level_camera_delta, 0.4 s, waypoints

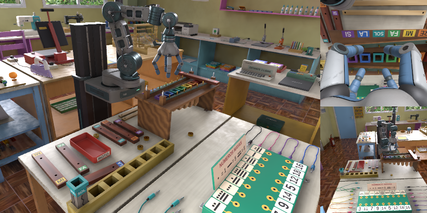R 55 349 1150, 0 100 0, 100 0 8, 76, tips 0 -47 157, 47 0 157, 0 48 157, -47 0 157. Base. Camera 642, 2 44 90, 100 -5 0

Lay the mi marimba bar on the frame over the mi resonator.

R391491397500502500499t500500500i500500500m500500500r500500500 B500500500
